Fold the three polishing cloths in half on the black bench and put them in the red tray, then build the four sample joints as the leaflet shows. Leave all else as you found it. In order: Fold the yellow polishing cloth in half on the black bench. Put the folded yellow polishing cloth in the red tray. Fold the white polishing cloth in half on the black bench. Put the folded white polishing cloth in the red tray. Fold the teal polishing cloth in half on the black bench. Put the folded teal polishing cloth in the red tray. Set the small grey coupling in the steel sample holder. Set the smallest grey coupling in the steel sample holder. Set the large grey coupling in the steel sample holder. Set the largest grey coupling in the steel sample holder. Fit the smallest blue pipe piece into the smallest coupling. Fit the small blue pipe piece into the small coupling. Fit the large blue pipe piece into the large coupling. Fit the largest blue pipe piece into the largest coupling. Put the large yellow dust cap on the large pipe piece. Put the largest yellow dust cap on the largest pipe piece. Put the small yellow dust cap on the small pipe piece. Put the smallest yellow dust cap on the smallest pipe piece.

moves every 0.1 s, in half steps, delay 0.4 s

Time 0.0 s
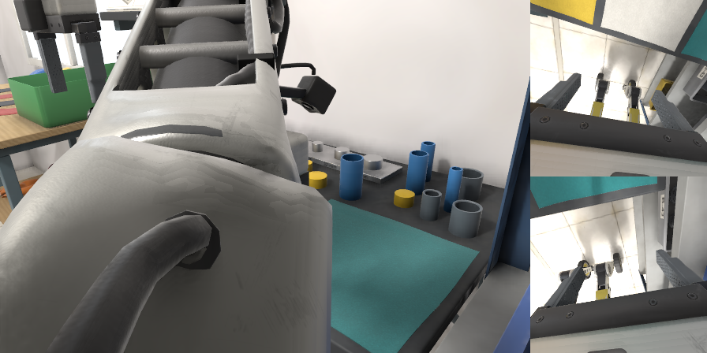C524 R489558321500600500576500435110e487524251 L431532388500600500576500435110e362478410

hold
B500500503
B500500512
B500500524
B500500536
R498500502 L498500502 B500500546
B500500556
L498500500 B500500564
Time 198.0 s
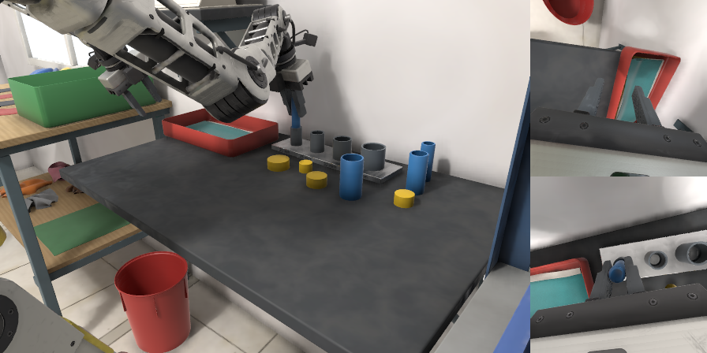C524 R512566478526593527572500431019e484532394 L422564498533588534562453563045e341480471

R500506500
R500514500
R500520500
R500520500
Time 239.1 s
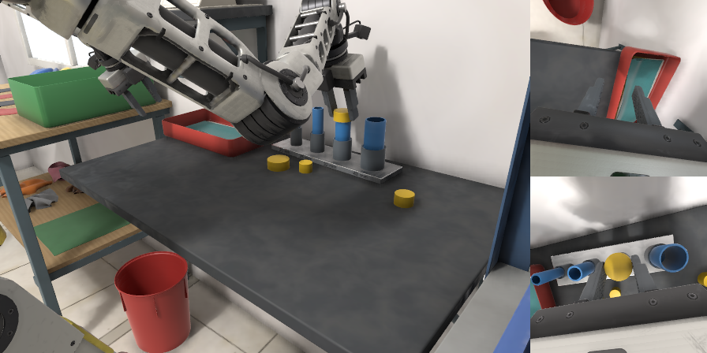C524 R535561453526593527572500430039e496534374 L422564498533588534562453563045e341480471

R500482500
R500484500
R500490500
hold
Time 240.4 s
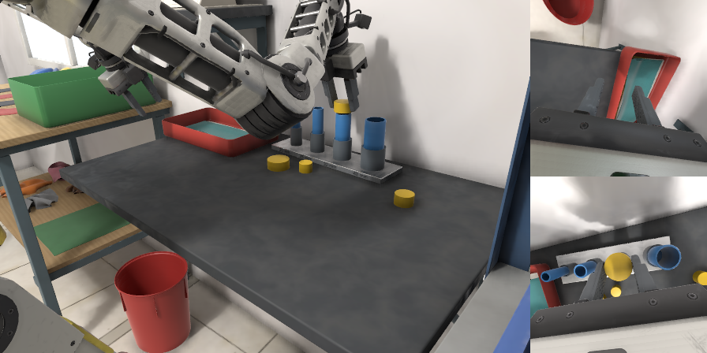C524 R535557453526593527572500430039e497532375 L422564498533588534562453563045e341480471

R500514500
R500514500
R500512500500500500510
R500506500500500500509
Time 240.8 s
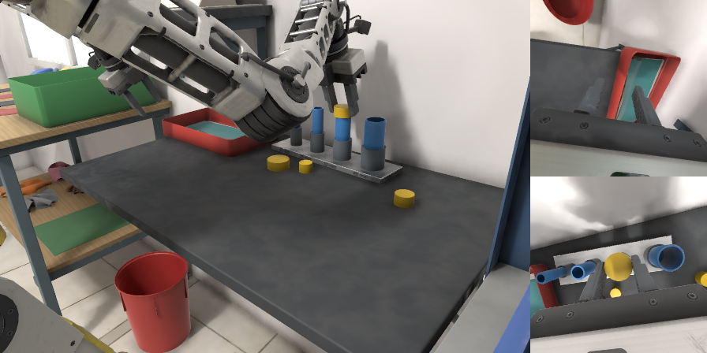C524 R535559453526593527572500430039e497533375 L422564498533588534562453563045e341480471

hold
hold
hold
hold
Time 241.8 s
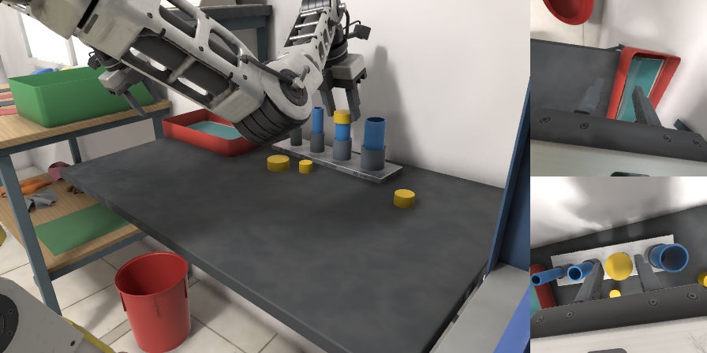C524 R535560453526593527572500430048e496534374 L422564498533588534562453563045e341480471

R502500502500500500476
R502500502
R502500502
hold
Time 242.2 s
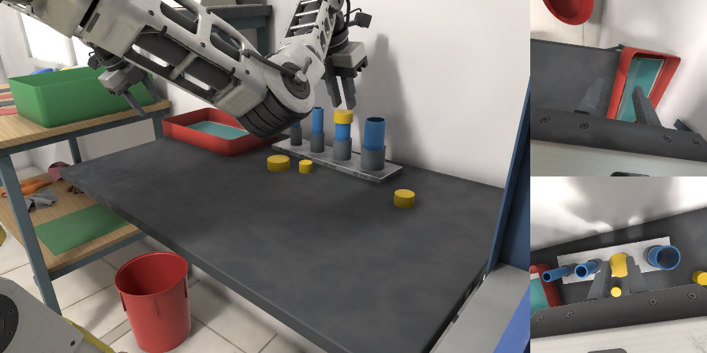C524 R535556453526593527572500430010e497532375 L422564498533588534562453563045e341480471

hold
hold
R500504500
R500510500
R500512500
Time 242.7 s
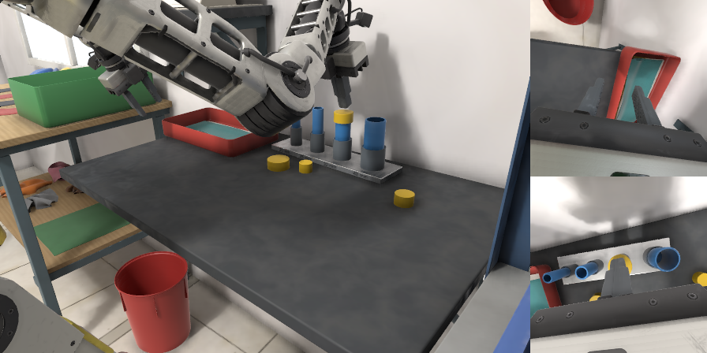C524 R535556454526593527572500430000e497532376 L422564498533588534562453563045e341480471

R500510500
R500510500498500500500
R498514498
R498518498498500502500
R497524496497500505500
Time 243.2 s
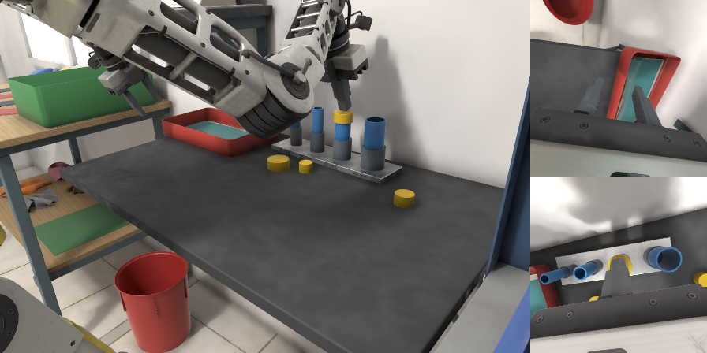C524 R535558454526593527572500430000e497532376 L422564498533588534562453563045e341480471

R497530496
R497534496
R497540494495500505500
R497544494493500505500
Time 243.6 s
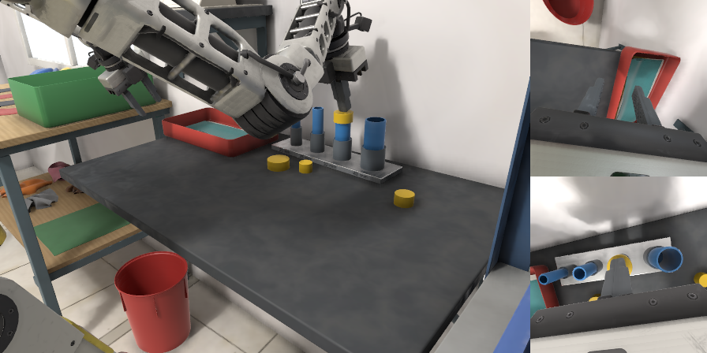C524 R535558454527592527572500430000e497533375 L422564498533588534562453563045e342480471

hold
hold
R495550493
R495554493493500507500
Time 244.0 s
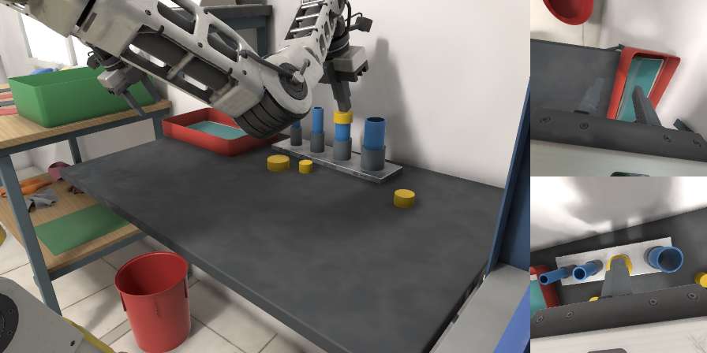C524 R535558454526592528572501430000e497533375 L421564498533588534561453563045e342480471

R495558493491500507500
R495564493489500508500
R494568491
R494572491489500508500
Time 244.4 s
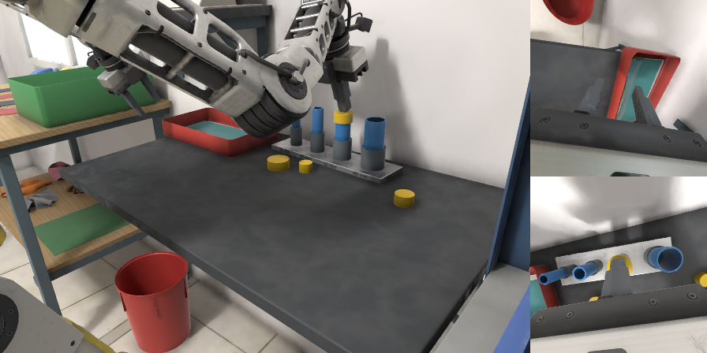C524 R535558454526592528572500430000e497533376 L421564498533588534561453563045e342480471

R494578489
R494582489487498510500
hold
hold
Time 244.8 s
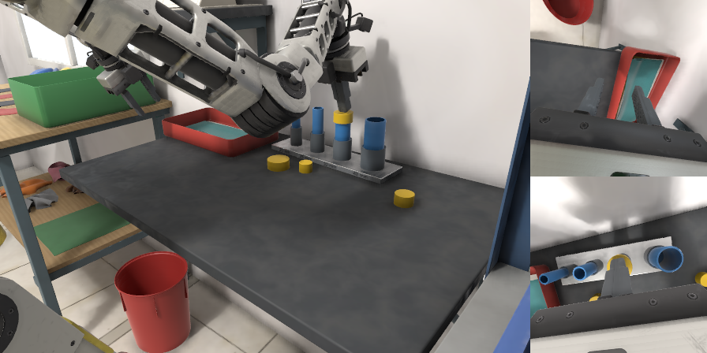C524 R535558454526593528571501430000e497533376 L421564498533588534561452563045e342480471

R494572491489500506500
R495562493
R497552492491500506500
R497540494492500503500
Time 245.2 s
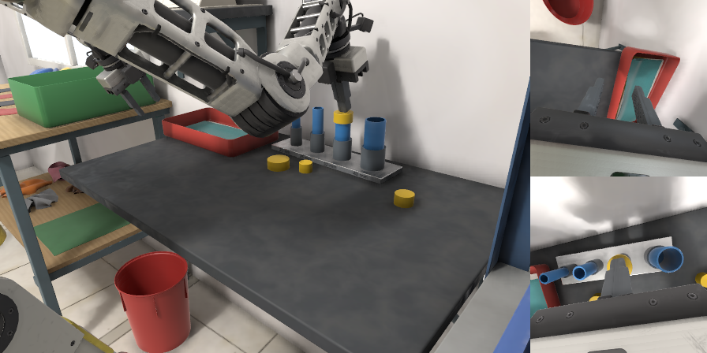C524 R535558453525593528572501430000e497533376 L421563498533588534561452563045e342480471

R497530496494500503500
R500520498496500503500
R500510500498500500500
R500500500500500500500
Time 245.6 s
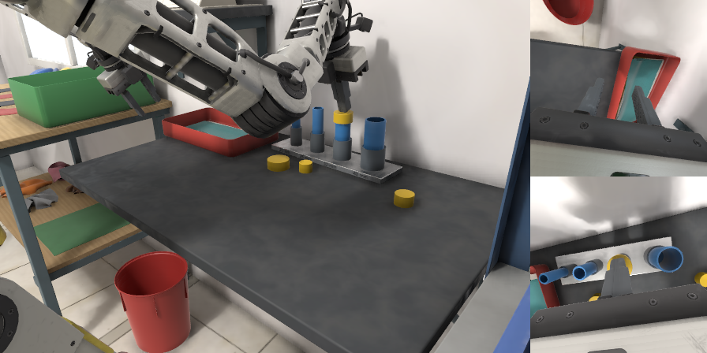C524 R535558453526593527572501430000e497533376 L421564498533588534561453563045e342480471

R500492500e508492497
R502486500500500500517
R500488500
R498496500500500500518
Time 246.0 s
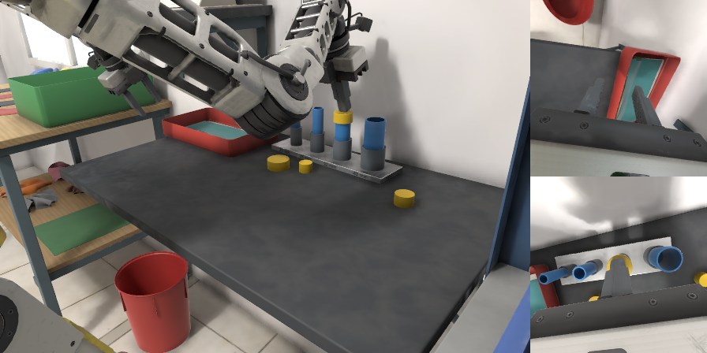C524 R535558454526593527572500430000e497533376 L422564498533588534562453563045e341480471

R498500498
R498502498500500500517
R498502498
R498502498
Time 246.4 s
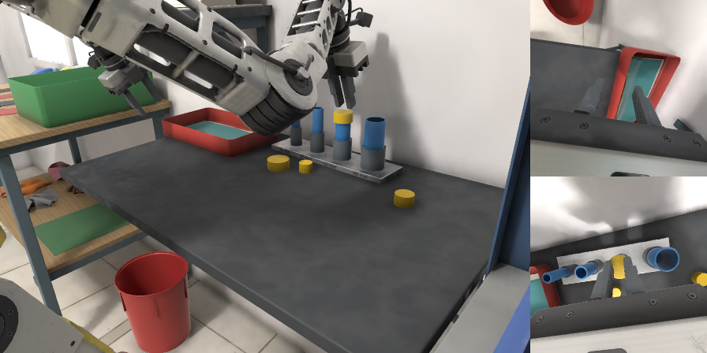C524 R535556453527593527572500430017e498531375 L422564498533588534562453563045e341480471

hold
hold
hold
R500508500
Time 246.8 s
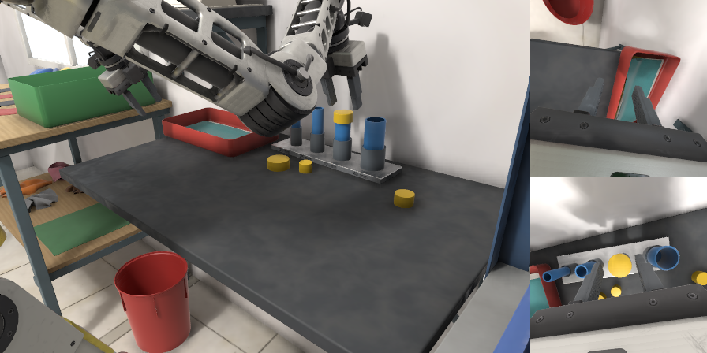C524 R535556453527593527572500430050e498532375 L422564498533588534562453563045e341480471

R500516500
R500520500
R500520500
R500520500
R500520500
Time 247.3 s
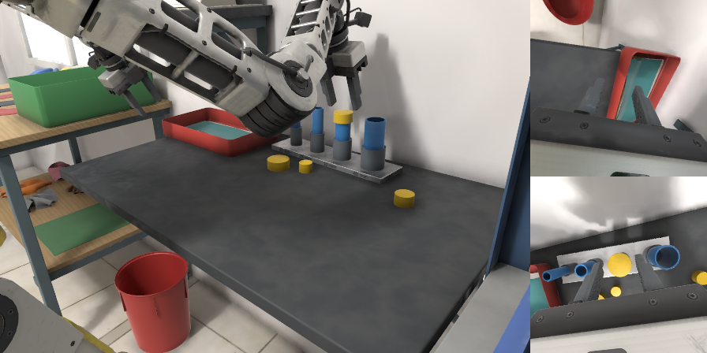C524 R535556453527593527572500430050e498532375 L422564498533588534562453563045e341480471

hold
hold
hold
R500500500500500500481
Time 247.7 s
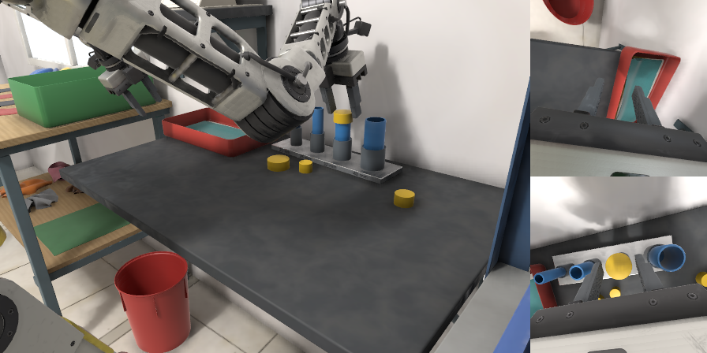C524 R535560453526593527572500430050e497533374 L422564498533588534562453563045e341480471

hold
hold
hold
hold
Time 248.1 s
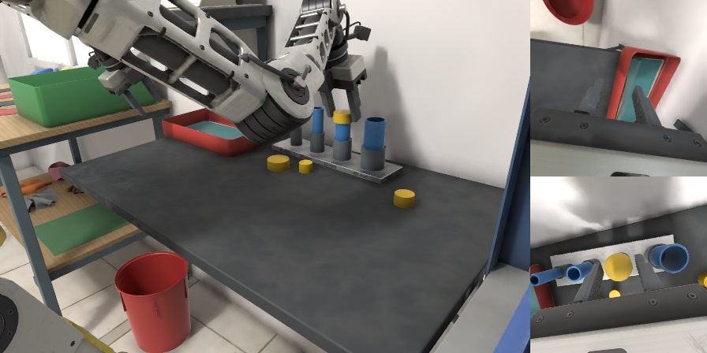C524 R535562453526593527572500430050e497534374 L422564498533588534562453563045e341480471

hold
hold
R500498500
hold
R500498500
R500498500
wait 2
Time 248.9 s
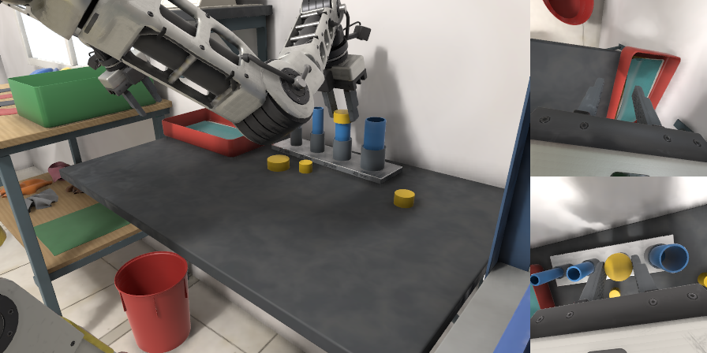C524 R535562453526593527572500430039e497534374 L422564498533588534562453563045e341480471

hold
R500490500
R500480500
R500474500
R500476500
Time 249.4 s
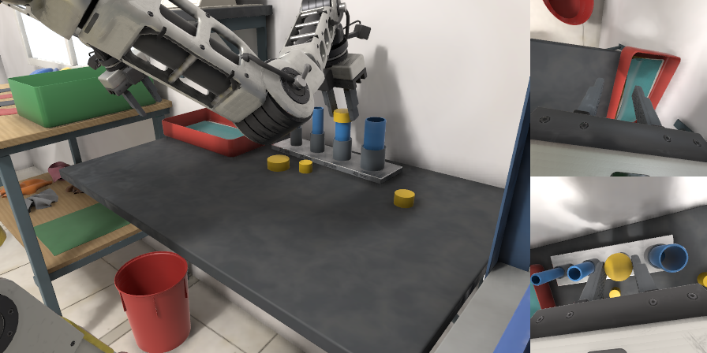C524 R535561453526593527572500430039e497534374 L422564498533588534562453563045e341480471

R500484500
hold
hold
hold
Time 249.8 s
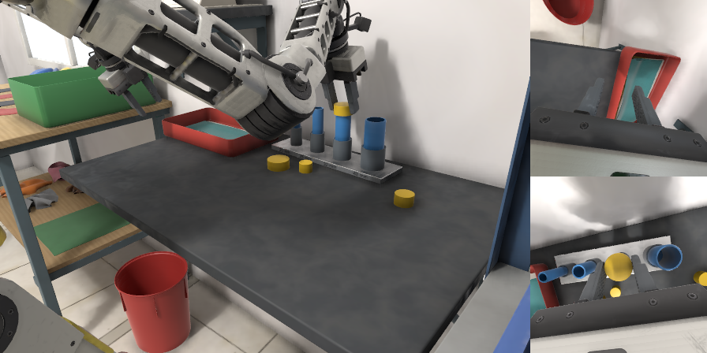C524 R535557453527593527572500430039e498533374 L422564498533588534562453563045e341480471

hold
hold
hold
R500502500
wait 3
R498506500
R500512500
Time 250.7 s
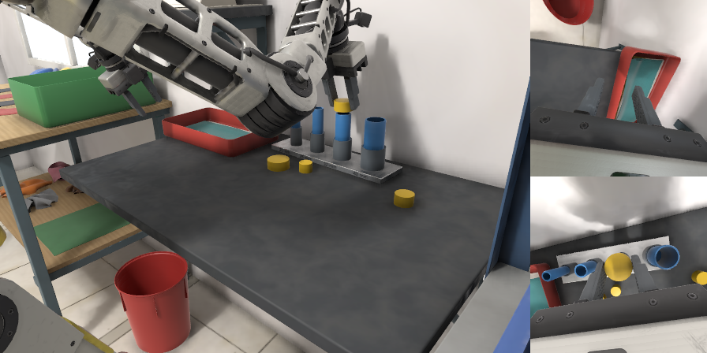C524 R535556453526593527572500430039e498532375 L422564498533588534562453563045e341480471

R500516500
R500516502
R500514502
R500514500
R500512498
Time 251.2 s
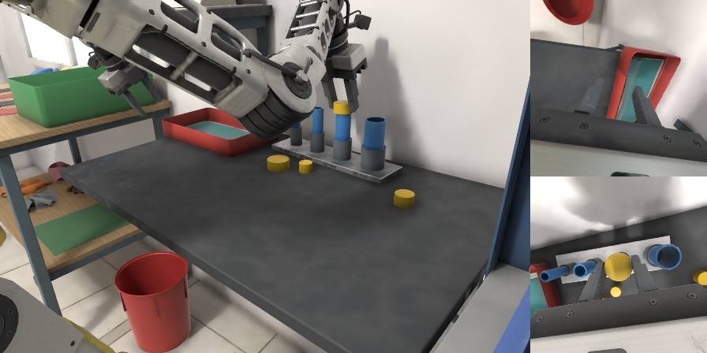C524 R535557453526593527572500430039e498532375 L422564498533588534562453563045e341480471

R500512500
R500512500
R498514498498500502500
R497520496
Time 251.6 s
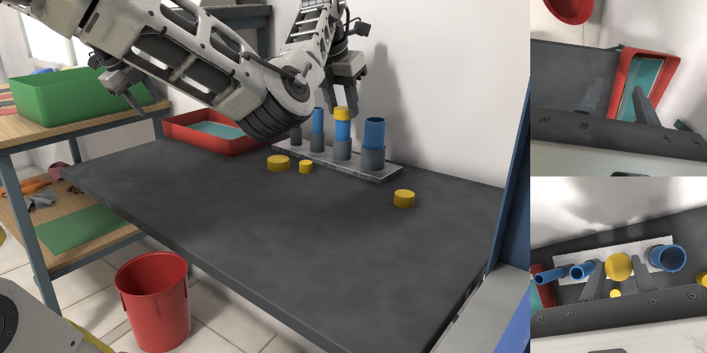C524 R535560453526593527572500430039e497533374 L422564498533588534562453563045e341480471

R497524494496500503500
R497526494
hold
hold
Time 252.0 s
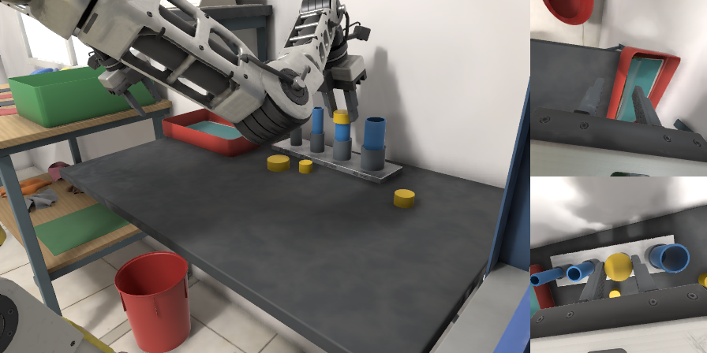C524 R535562453526592527572500430039e497534374 L422564498533588534562453563045e341480471

R497520496
R497514496496500503500
R500508498
R500502500498500500512
R500500500
hold
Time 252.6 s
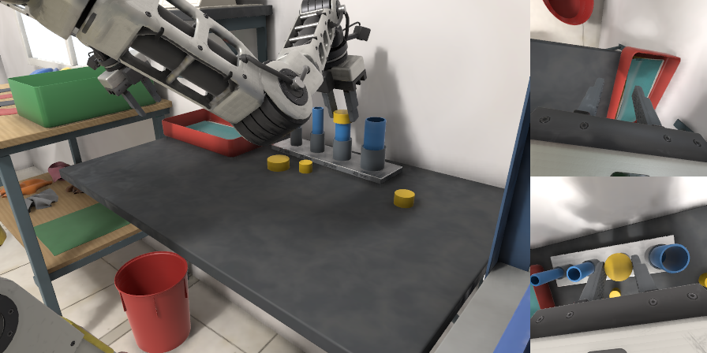C524 R535562453527592528572500430039e497534374 L421564498533588534562453563045e341480471

hold
hold
hold
R500480500
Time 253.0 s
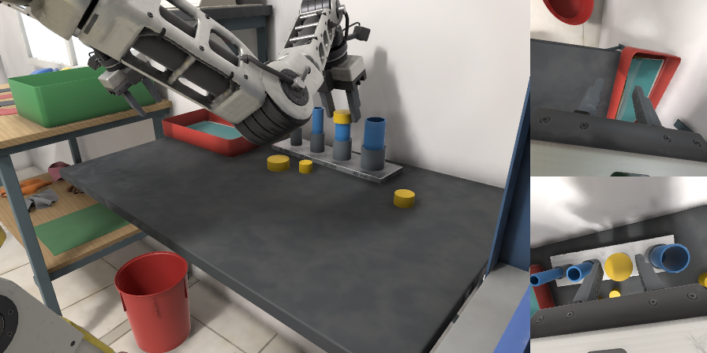C524 R535562453527593527572500430051e497534374 L422564498533588534562453563045e341480471

R498462500
R482464499
R461480498500500500503
R441492497
R430498495
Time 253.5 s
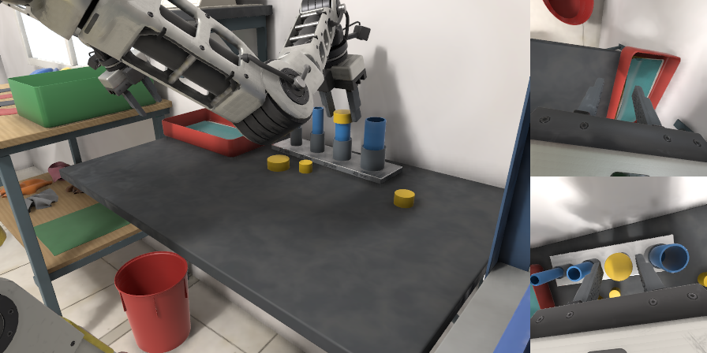C524 R535561453527593527572500430051e497534374 L422564498533588534562453563045e341480471

R426500495
R424502496500500502503
R422502496
R426504495
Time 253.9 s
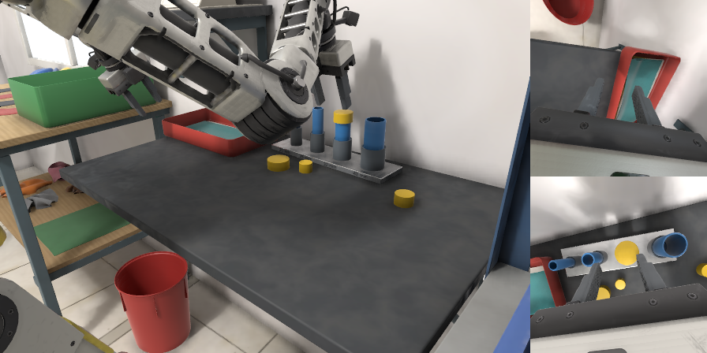C524 R527555453527592527572500430054e496534374 L422564498533588534562453563045e341480471

R437514498
R453528497498500500500
R471540498
R492544499
